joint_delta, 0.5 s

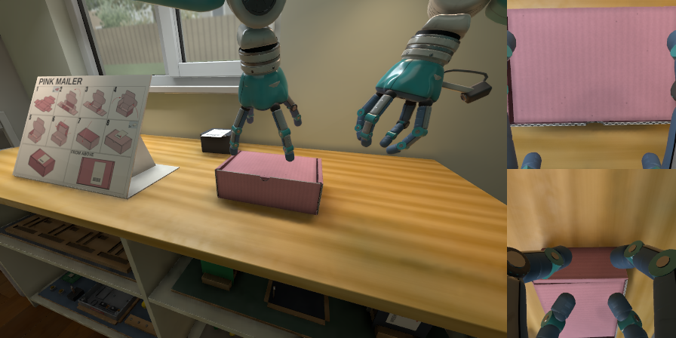R joints 65 56 -46 99 87 -91 -65, 502 -225 149, 7 23 -97, -46 87 17, 44, tips 0 -29 123, 28 0 123, 0 29 123, -28 0 123. L joints 96 24 -79 82 73 -73 -162, 541 -28 149, 38 -13 -91, 40 -87 29, 126, tips 0 75 122, 75 0 122, 0 -75 122, -75 0 122. Torso joints 355. Base. Head 0 24. Camera 169 0 240, 91 0 -41, 0 -100 0

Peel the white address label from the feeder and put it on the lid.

R499502501505500500503501t500500500i500500500m500500500r500500500 L501501500505499499504500t500500500i500500500m500501500r500500500 B543499473
